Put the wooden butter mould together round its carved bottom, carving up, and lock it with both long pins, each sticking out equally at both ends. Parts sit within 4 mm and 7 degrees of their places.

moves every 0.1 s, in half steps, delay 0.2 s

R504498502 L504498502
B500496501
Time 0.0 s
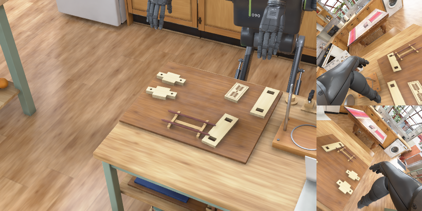C541 R489737651500600500464500407096t515488623i521606624m504606625r487607622l472604602e467732731 L575733590500600500536500593096t515512623i521394624m504394625r487393622l472396602e660708607

B501485503
R499498502 B503470507
B504457509
B505451510
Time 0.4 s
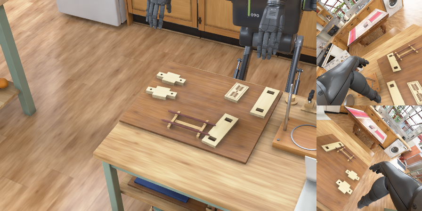C541 R488736651500600500464500407096t515488623i521606624m504606625r487607622l472604602e464732731 L574733591499600500536500593096t515512623i521394624m504394625r487393622l472396602e658708608

B505450510
B504455510
B503465508
B502479505
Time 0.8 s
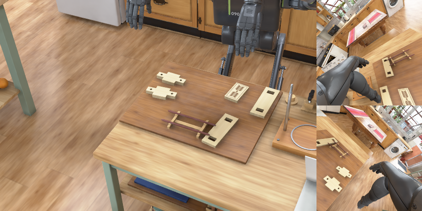C541 R467737653501600500467500406096t515488623i521606624m504606625r487607622l472604602e445732732 L555733596501600500533500594096t515512623i521394624m504394625r487393622l472396602e642708614

hold
hold
hold
hold
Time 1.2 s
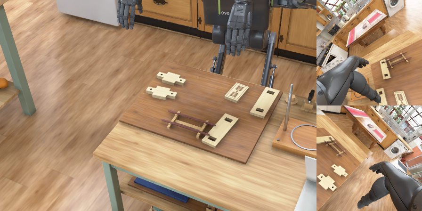C541 R461737654500600500468500405096t515488623i521606624m504606625r487607622l472604602e435731732 L550733597500600500532500595096t515512623i521394624m504394625r487393622l472396602e635708618

hold
hold
hold
hold
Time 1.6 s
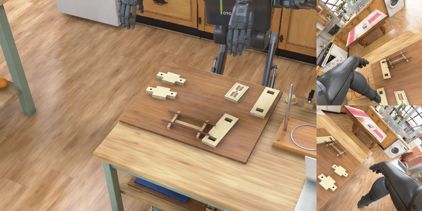C541 R462737654500600500468500405096t515488623i521606624m504606625r487607622l472604602e435732733 L550733597500600500532500595096t515512623i521394624m504394625r487393622l472396602e634708618

hold
R506498501
R512500497500498496500 L501498503
R526504492499496488500
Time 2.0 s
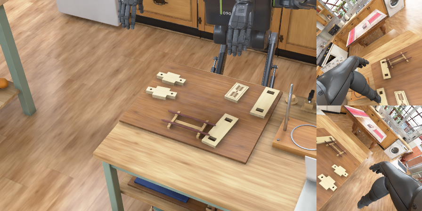C541 R462737654500600500468500405096t515488623i521606624m504606625r487607622l472604602e435732733 L550733597500600500532500595096t515512623i521394624m504394625r487393622l472396602e634708618

R543506486499494482500
R563510482500494476500
R580510478502494466500e502492481
R594512480503494458500e502490481
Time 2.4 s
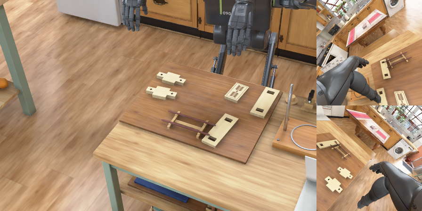C541 R468738651509600500471502404096t515488623i521606624m504606625r487607622l472604602e435732731 L550733598500600500532500595096t515512623i521394624m504394625r487393622l472396602e634708618

R608508482506494450500e502490477
R624506487511494441500e501494472
R634500493518498434500e502494466
R641494498526502426500e505492463 L502498501
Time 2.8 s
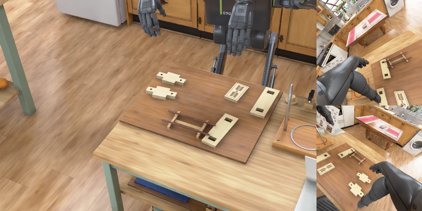C541 R485740648534594503476512404096t515488623i521606624m504606625r487607622l472604602e435730727 L550733597500600500532500595096t515512623i521394624m504394625r487393622l472396602e634708618

R644484504537506420500e506490461
R641472507548512416500e507490459
R635462507560516413500e507490455 Le499498502
R626454501572522411500e511488455
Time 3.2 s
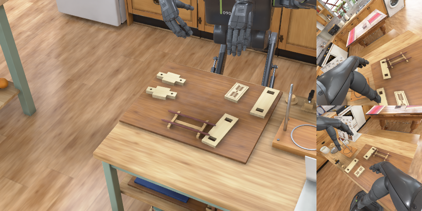C541 R517738648578560519490541410096t515488623i521606624m504606625r487607622l472604602e436728720 L550733597500600500532500595096t515512623i521394624m504394625r487393622l472396602e634708618

R611452490584528413500e508494451
R596450475599534414500e514492449 Le497506497
R578464458611538417500e514492447
R560482439619542423500e517492446
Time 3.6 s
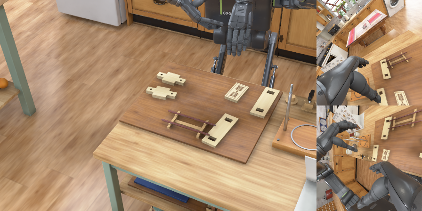C541 R542726646598494517515580442096t515488623i521606624m504606625r487607622l472604602e437726710 L550732597500600500532500595096t515512623i521394624m504394625r487393622l472396602e634707618

R546508426630548428500e519494447
R532544418636550435500e519496447
R517574416639554443500
R507598420635558450500
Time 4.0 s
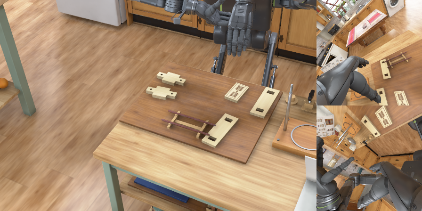C541 R553723632580452463553585506096t515488623i521606624m504606625r487607622l472604602e441724700 L550733597500600500532500595096t515512623i521394624m504394625r487393622l472396602e634708618

R498594425625558454500
R492576429610558459500
R489562436600556461500e531484455
R493554451591554466500e533486455
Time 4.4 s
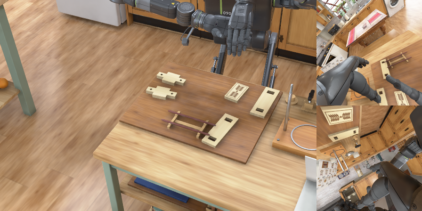C541 R552742613541491409586537536096t515488623i521606624m504606625r487607622l472604602e446723689 L550733597500600500532500595096t515512623i521394624m504394625r487393622l472396602e634708618

R498554464586550468500
R503552479581548470500
R506550492577546473500
R509550504573542478500e530490467
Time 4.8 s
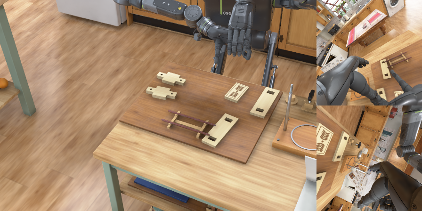C541 R549755604514538409599502516096t515488623i521606624m504606625r487607622l472604602e452721680 L550733597500600500532500595096t515512623i521394624m504394625r487393622l472396602e634708618

R511546514570540480500
R513540521565538482500
R515534526558534486500
R518530530555530489500
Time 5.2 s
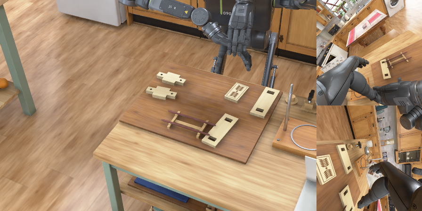C541 R550768605499581442596485478096t515488623i521606624m504606625r487607622l472604602e458718674 L550733597500600500532500595096t515512623i521394624m504394625r487393622l472396602e634708618

R519522530550528491500
R517516531544524493500
R518512530537520495500
R515508526531516494500e519496487
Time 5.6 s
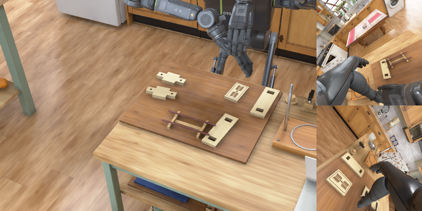C541 R554774612497597476588491453096t515488623i521606624m504606625r487607622l472604602e463718669 L550733597500600500532500595096t515512623i521394624m504394625r487393622l472396602e634708618

R513504521524512495500
R509500515517508496500
R508498512510504498500
R504498506505502498500
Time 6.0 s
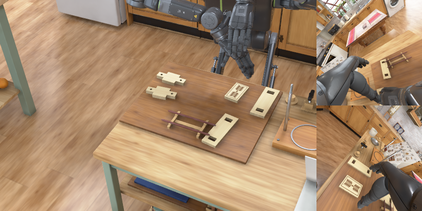C541 R557776618499600496582499443096t515488623i521606624m504606625r487607622l472604602e467717666 L550733597500600500532500595096t515512623i521394624m504394625r487393622l472396602e634708618

hold
hold
hold
hold
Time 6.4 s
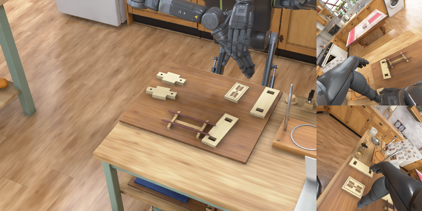C541 R557776618500600500582500442096t515488623i521606624m504606625r487607622l472604602e467717666 L550733597500600500532500595096t515512623i521394624m504394625r487393622l472396602e634708618

hold
R500496504
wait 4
Ri501500500r500494501l500499501
Ri502500500m501500500r500467498l502482507
Rm502500500r502438474l505451500
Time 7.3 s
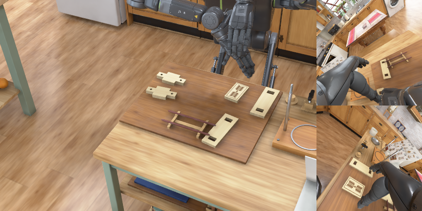C541 R557776619500600500582500442096t515488623i521606624m504606625r487607622l472604602e467717666 L550733597500600500532500595096t515512623i521394624m504394625r487393622l472396602e634708618

Ri502500500r502445453l507438474
Rr503470452l505457454
Rl503484459
Rr500499491l500499480
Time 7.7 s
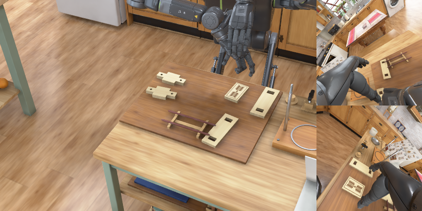C541 R557776619500600500582500442096t515488623i523605624m506606625r489546597l476554602e467717666 L550733597500600500532500595096t515512623i521394624m504394625r487393622l472396602e634708618

hold
R501506503t500505501i500492501m500495500r500501496l500501498
R501524503t500510501i500487501m500489500
R499550502t500508501i500493500m500488500
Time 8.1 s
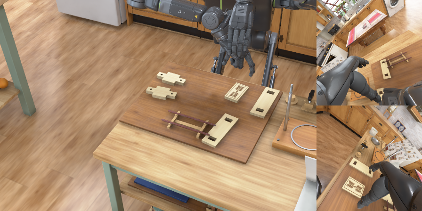C541 R557776619500600500582500442096t515488623i524605624m506606625r490540570l478538561e467717666 L550733597500600500532500595096t515512623i521394624m504394625r487393622l472396602e634708618

R499578502t500506500i500496500m500495500e506528485
R498586504t500503500l501500500e507536484
R500570504499500502500t500508501i500495501m500497500r500500499l501500499
R500544504t500502500i500498500m500498500l501500500
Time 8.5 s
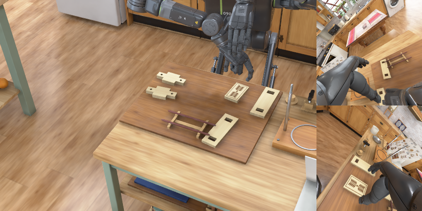C541 R557783619500600500582500442083t515497624i524595625m506595625r490541566l478539560e467721664 L550733597500600500532500595096t515512623i521394624m504394625r487393622l472396602e634708618

R501518503t500505500i500498500m500498500
Rt500512500i499495500m500495500r500500498l500500498
Rt500499500i500501500m500499500r500499500l500499500
Rr500500501l500500501
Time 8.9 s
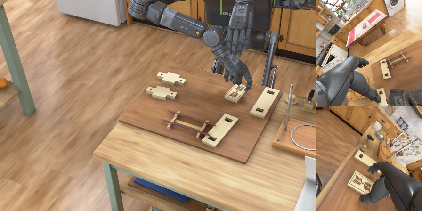C541 R557796619500600500582500442075t515502625i524591626m506593625r490541566l479539559e468726662 L550733597500600500532500595096t515512623i521394624m504394625r487393622l472396602e634708618

Rl500500501
hold
hold
R499510502
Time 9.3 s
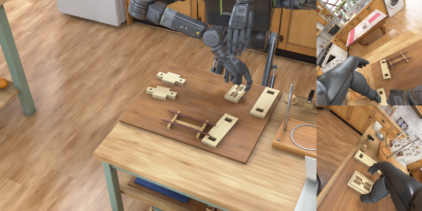C541 R557796619500600500582500442075t515502625i524592626m506592625r490540566l478539560e468726662 L550733597500600500532500595096t515512623i521394624m504394625r487393622l472396602e634708618

R498522504t500502500i500498500m501497500
R498534504t500504500i500496500m501496500
R500538504m500496500
R501536503t500507500m500497500r500500499
R501528503t500501500m500499500
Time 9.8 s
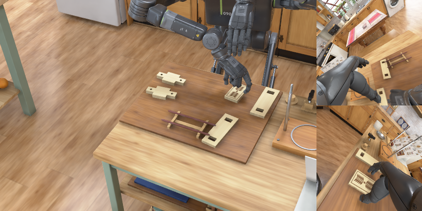C541 R557800619500600500582500442072t515503625i524590626m507590625r490540566l478539559e468728662 L550733597500600500532500595096t515512623i521394624m504394625r487393622l472396602e634708618

Rt500506500i500497500m500496500
R499504502t500498500i500499500m500501500
Rm500501500
Rt500503500i500496500m500495500
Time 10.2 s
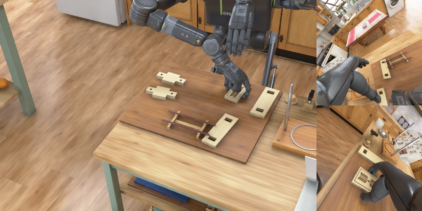C541 R557806619500600500582500442065t515508625i524588626m506587625r490540566l478539559e468732661 L550733597500600500532500595096t515512623i521394624m504394625r487393622l472396602e634708618

Rt500504500m500495500
hold
Rt500504500i500496500m500496500
Rt500506500i500497500
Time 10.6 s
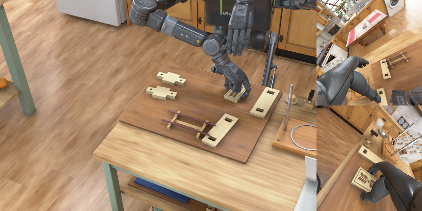C541 R557806619500600500582500442061t515509625i524585626m506585625r490540566l478539559e468732661 L550733597500600500532500595096t515512623i521394624m504394625r487393622l472396602e634708618

Rt501518497i499492499m500492498r500500498l501500498
Rt502529494i499486498m499486497r500500497
Rl501501497
Rt501524495m500485497r500500497
Rt500519497i499489499m500488498r500500497l501500498
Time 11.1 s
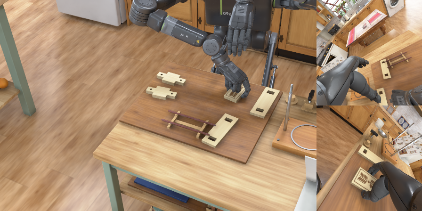C541 R557806619500600500582500442053t516514624i524582625m506582625r490540564l479539558e468732661 L550733597500600500532500595096t515512623i521394624m504394625r487393622l472396602e634708618

Rt500514498i499491499m500491498l500500498
Rt500509499i500494500m500494499r500500497l500500498
Rt499500500i500499500m500498500l500500498
R499496502t499502500i500498500r500501499l500501499
R499490502t500507500i500497500m500496500l500501500
R499480502t501513499i500495500m500494499r500502499l500501500e501484503
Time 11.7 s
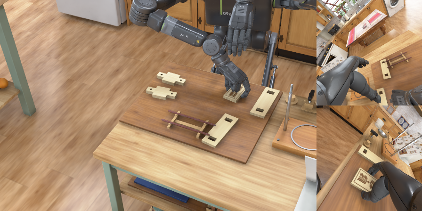C541 R557806619500600500582500442055t515511624i524581625m506581625r490540559l479540553e468732661 L550733597500600500532500595096t515512623i521394624m504394625r487393622l472396602e634708618

R501468503t501517498i500493499m500492498l500501499e500476504
R501460503t501515498r500501498l500501498e499474506
R501462503t501514499r500501498e500480504
R499470502t501512499i499495500m499493499e498482505
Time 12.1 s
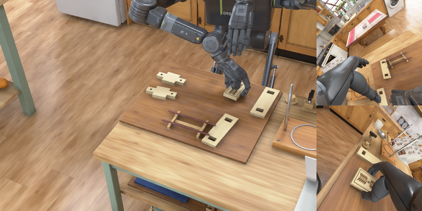C541 R557803619500600500582500442054t515512624i524581625m507581625r490542558l478541553e468730661 L550733597500600500532500595096t515512623i521394624m504394625r487393622l472396602e634708618

R499482502t501511499m499494499e499494502
Rt501511499i499496500e499496502
Rt501510499m500495499r499500499l500500499
hold
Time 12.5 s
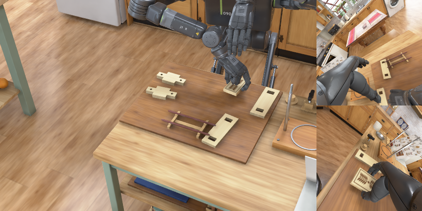C541 R557797619500600500582500442054t515512625i524581625m506581625r490543557l478542552e468726662 L550733597500600500532500595096t515512623i521394624m504394625r487393622l472396602e634708618

Rt500511499i500495500
R502498501
hold
hold
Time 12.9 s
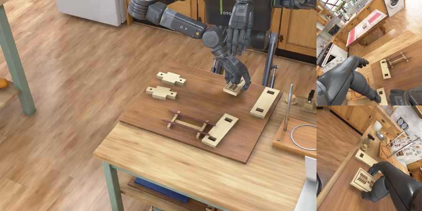C541 R557797619500600500582500442054t515512624i523581625m506581625r489543556l478542551e468726662 L550733597500600500532500595096t515512623i521394624m504394625r487393622l472396602e634708618

hold
R493498501500506500500
R487498501500514500500
R476500500500524500500
R467500501500532500500
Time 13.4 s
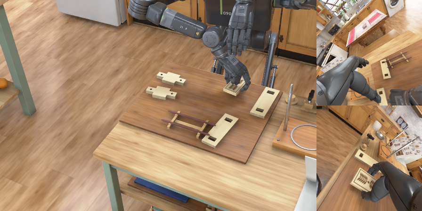C541 R556797619499600500580500440054t515512624i524581626m506581625r489543556l478542551e468726662 L550733597500600500532500595096t515512623i521394624m504394625r487393622l472396602e634708618

R461500500500538500500
R461500498500538500500
R461500498500538500500
R463500499500538500500e486504511
